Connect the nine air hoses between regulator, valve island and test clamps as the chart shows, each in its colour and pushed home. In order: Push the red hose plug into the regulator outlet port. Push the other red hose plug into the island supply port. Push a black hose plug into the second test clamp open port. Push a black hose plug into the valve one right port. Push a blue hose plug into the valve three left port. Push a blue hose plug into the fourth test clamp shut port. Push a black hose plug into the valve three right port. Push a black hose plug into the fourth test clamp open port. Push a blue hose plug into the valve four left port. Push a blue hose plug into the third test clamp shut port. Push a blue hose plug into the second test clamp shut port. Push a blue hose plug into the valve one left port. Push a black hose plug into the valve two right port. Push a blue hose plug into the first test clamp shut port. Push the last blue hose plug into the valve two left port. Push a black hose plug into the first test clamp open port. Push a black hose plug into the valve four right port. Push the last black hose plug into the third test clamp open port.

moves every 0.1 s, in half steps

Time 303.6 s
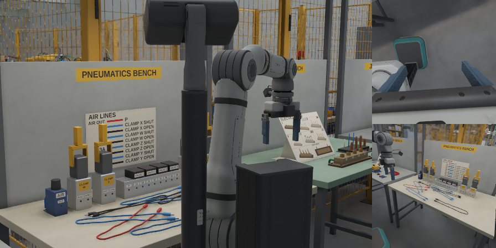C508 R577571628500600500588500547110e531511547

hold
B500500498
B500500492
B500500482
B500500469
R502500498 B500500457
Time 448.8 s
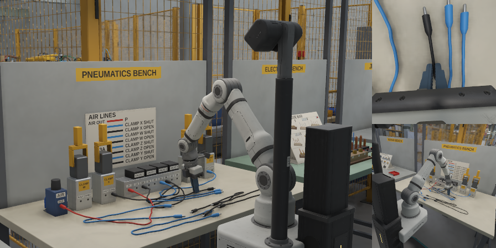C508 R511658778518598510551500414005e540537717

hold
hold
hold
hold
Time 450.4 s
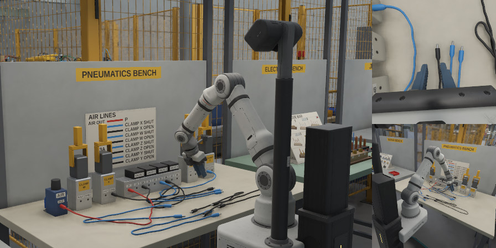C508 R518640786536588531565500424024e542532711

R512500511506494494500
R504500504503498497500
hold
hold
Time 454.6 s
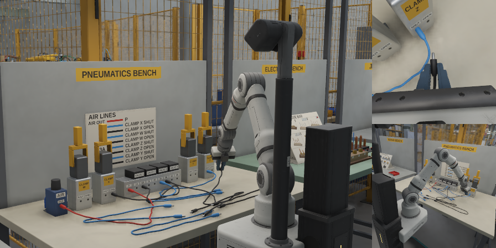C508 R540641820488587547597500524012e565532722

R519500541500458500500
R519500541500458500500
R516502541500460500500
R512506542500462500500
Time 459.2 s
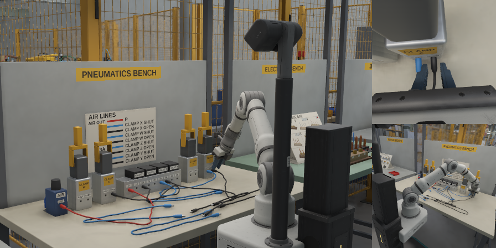C508 R536644844466587536573500569024e568552742

R515422470500510500500
R511444457500522500500
R502478449500534500500
R495500448499538499500
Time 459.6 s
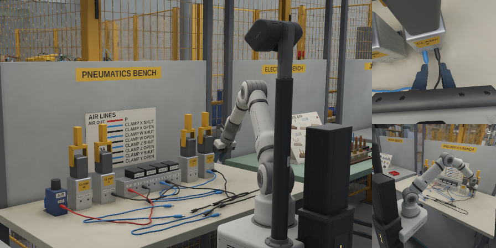C508 R538635835473587542584500554024e568540731

R492504448500540500500
R495506448500540500500
R496506446500540500500
R495506448500540500500
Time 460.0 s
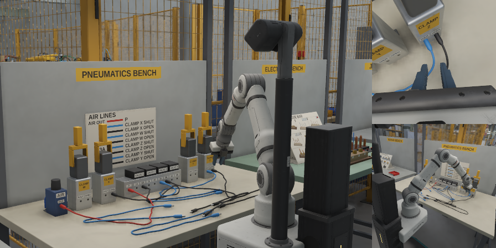C508 R537636824486587548596500528024e565533723

R495506448500540500500
R495506448500540500500
R498506448500540500500
R498508448499540499500
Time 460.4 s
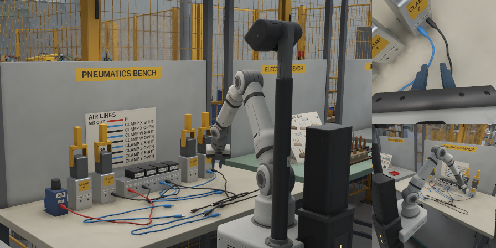C508 R536637813500586550600500500024e561529716

R495506448500540500500
R495506448500540500500
R496506446500542500500
R496506446500542500500
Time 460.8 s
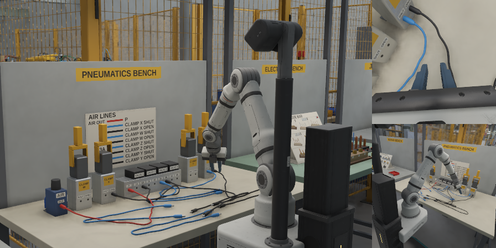C508 R535639802514586548596500471024e557527711

R496508446500540500500
R496508446499540501500
R496506446499540501500
R496506446499540499500
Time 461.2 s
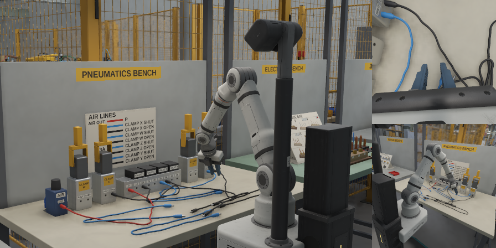C508 R534640791527587542584500445024e553526708

R496506446499540499500
R496508446500540500500
R496508446500540500500
R495506451500536500500
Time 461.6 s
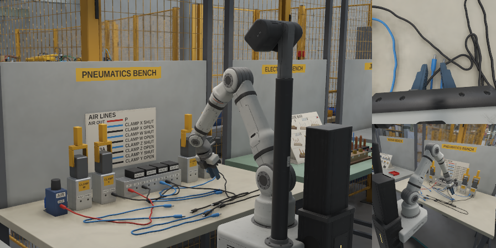C508 R533642779538587533565500424024e549526706

R495504456500532500500
R498504468500524500500
R500504477499518499500
R500502489
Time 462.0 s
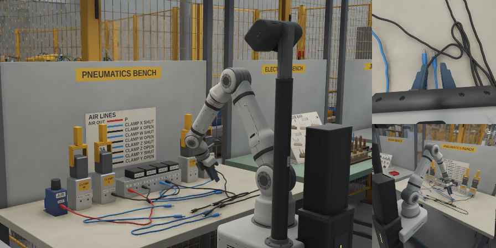C508 R532643773543586526551500414024e547526705

hold
hold
hold
R504512501497500506500
R509528503493500513500
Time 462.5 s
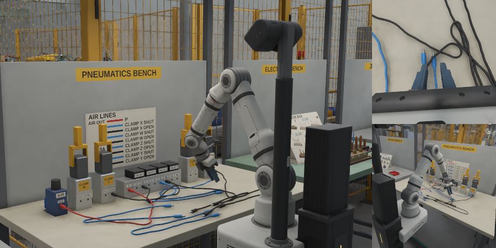C508 R533643773542587525551500414024e547527706

R516546504490502519500
R517554505489502520500
R513554504492500514500
R507546501496500507500
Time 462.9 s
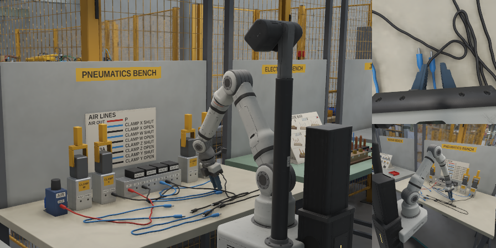C508 R536654774531593519551500414024e549529711

R501536499
R501524499
R501516499
hold
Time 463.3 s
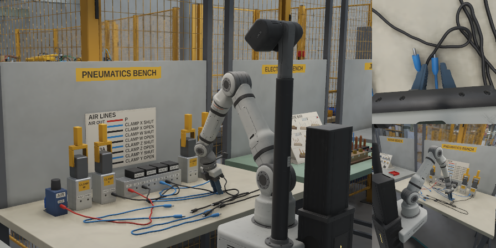C508 R536657774530593519550502414024e548531713

hold
hold
hold
hold
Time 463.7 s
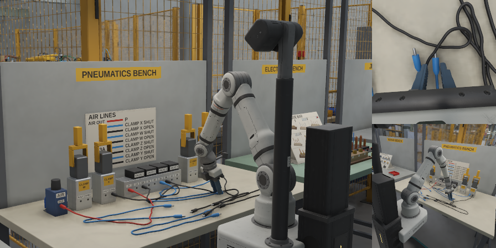C508 R536658774530593520551502414024e548531713

hold
R501514499496500499476
hold
hold
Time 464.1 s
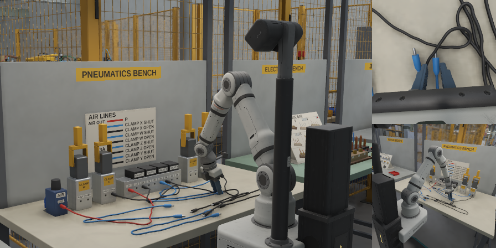C508 R536658774530593519550502414024e548531713

hold
hold
hold
hold
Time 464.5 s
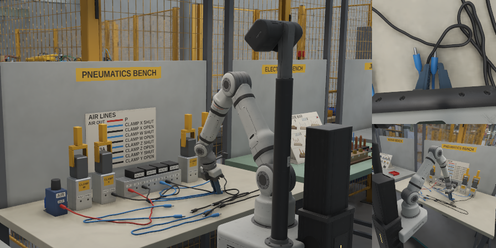C508 R535658775529594520551502414014e548531713

hold
hold
R493512487
R477508478
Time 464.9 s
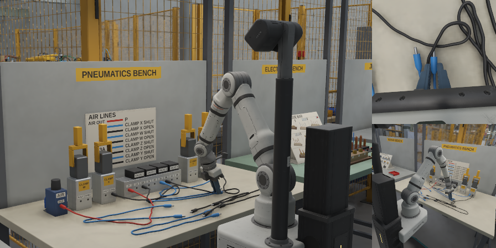C508 R535658774530593520550502414012e548531713

R461494471496498499500
R451474470497494500500
R459440480499486499500
R472410489500478500500
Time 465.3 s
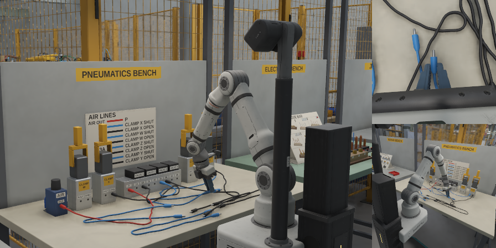C508 R526652769530593520555500416012e546528707

R479418499500472500500
R479450507501466499500
R475482515501462499500
R475496515501460499500
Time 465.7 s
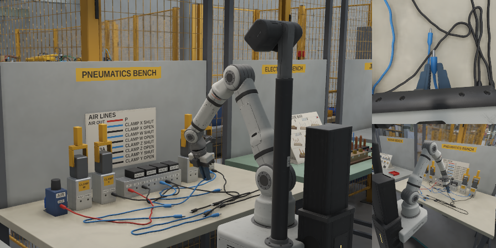C508 R522640770525593527573500431012e550523700

R476500513501460499500
R475500515501460499500
R475502515503460500500
R475502515503460500500
